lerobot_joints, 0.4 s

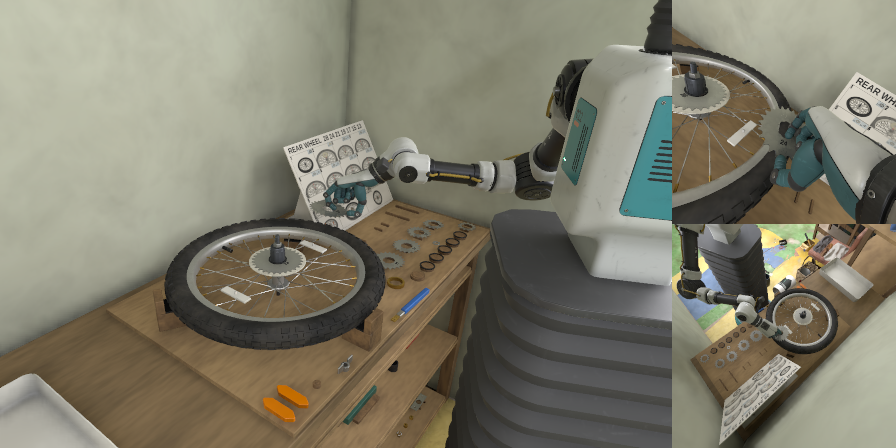R joints -7 44 107 34 -47 32, 466 -399 942, 21 21 -95, 96 -22 16, 18, tips 17 25 106, 17 69 108, 6 45 63, -10 43 57, -22 42 51. Torso joints 444. Base. Camera 302 707 1477, 14 -88 -45, -98 -18 4
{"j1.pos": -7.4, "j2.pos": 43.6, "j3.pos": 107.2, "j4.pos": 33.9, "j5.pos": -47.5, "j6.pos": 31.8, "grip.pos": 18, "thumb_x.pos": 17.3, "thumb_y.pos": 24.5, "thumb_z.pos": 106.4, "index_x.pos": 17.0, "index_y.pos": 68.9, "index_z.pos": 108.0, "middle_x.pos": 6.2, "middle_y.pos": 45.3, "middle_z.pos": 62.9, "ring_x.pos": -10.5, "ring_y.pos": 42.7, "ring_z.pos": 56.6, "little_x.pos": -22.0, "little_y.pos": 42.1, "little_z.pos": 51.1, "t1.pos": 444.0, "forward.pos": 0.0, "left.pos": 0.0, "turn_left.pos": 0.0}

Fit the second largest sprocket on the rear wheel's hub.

{"j1.pos": 2.0, "j2.pos": 31.1, "j3.pos": 107.1, "j4.pos": 35.9, "j5.pos": -54.5, "j6.pos": 17.7, "grip.pos": 3, "thumb_x.pos": 17.7, "thumb_y.pos": 30.3, "thumb_z.pos": 104.5, "index_x.pos": 18.0, "index_y.pos": 63.1, "index_z.pos": 105.7, "middle_x.pos": 6.2, "middle_y.pos": 45.3, "middle_z.pos": 62.8, "ring_x.pos": -10.7, "ring_y.pos": 42.9, "ring_z.pos": 56.5, "little_x.pos": -21.6, "little_y.pos": 42.1, "little_z.pos": 50.9, "t1.pos": 444.0, "forward.pos": 0.0, "left.pos": 0.0, "turn_left.pos": 0.0}
